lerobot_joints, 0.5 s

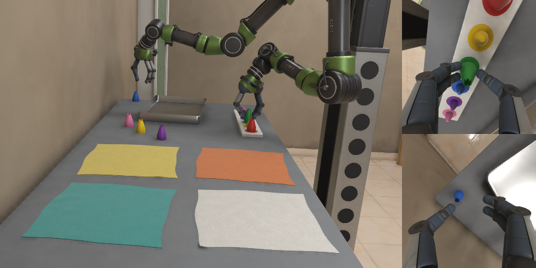R joints 7 34 70 -19 -69 -151, 717 -335 108, 0 1 -100, -82 58 1, 50, tips 0 -34 145, 12 33 146, -12 33 146. L joints -62 -19 125 -39 -94 -111, 272 13 45, 0 0 -100, 97 25 0, 26, tips 0 22 145, 12 -21 146, -12 -21 147. Torso joints 675. Base. Camera 490 1510 397, -3 -96 -28, -100 1 5
{"right_j1.pos": 7.3, "right_j2.pos": 33.9, "right_j3.pos": 70.0, "right_j4.pos": -18.6, "right_j5.pos": -68.6, "right_j6.pos": -150.6, "right_grip.pos": 40, "right_thumb_x.pos": 0.0, "right_thumb_y.pos": -34.2, "right_thumb_z.pos": 145.3, "right_index_x.pos": 11.5, "right_index_y.pos": 33.2, "right_index_z.pos": 146.3, "right_middle_x.pos": -11.5, "right_middle_y.pos": 33.2, "right_middle_z.pos": 146.3, "left_j1.pos": -61.6, "left_j2.pos": -18.5, "left_j3.pos": 124.7, "left_j4.pos": -38.7, "left_j5.pos": -93.8, "left_j6.pos": -110.9, "left_grip.pos": 20, "left_thumb_x.pos": 0.0, "left_thumb_y.pos": 21.6, "left_thumb_z.pos": 144.9, "left_index_x.pos": 11.5, "left_index_y.pos": -21.3, "left_index_z.pos": 146.3, "left_middle_x.pos": -11.5, "left_middle_y.pos": -21.5, "left_middle_z.pos": 146.6, "t1.pos": 675.2, "forward.pos": 0.0, "left.pos": 0.0, "turn_left.pos": 0.0}

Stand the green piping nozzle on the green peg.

{"right_j1.pos": 7.3, "right_j2.pos": 33.9, "right_j3.pos": 70.0, "right_j4.pos": -18.6, "right_j5.pos": -68.6, "right_j6.pos": -150.6, "right_grip.pos": 40, "right_thumb_x.pos": 0.0, "right_thumb_y.pos": -34.5, "right_thumb_z.pos": 145.3, "right_index_x.pos": 11.5, "right_index_y.pos": 32.5, "right_index_z.pos": 146.7, "right_middle_x.pos": -11.5, "right_middle_y.pos": 32.5, "right_middle_z.pos": 146.7, "left_j1.pos": -61.6, "left_j2.pos": -19.0, "left_j3.pos": 123.6, "left_j4.pos": -38.7, "left_j5.pos": -92.2, "left_j6.pos": -109.7, "left_grip.pos": 9, "left_thumb_x.pos": 0.0, "left_thumb_y.pos": 19.2, "left_thumb_z.pos": 144.3, "left_index_x.pos": 11.5, "left_index_y.pos": -20.7, "left_index_z.pos": 146.2, "left_middle_x.pos": -11.5, "left_middle_y.pos": -18.8, "left_middle_z.pos": 145.8, "t1.pos": 675.2, "forward.pos": 0.0, "left.pos": -0.1, "turn_left.pos": 0.0}
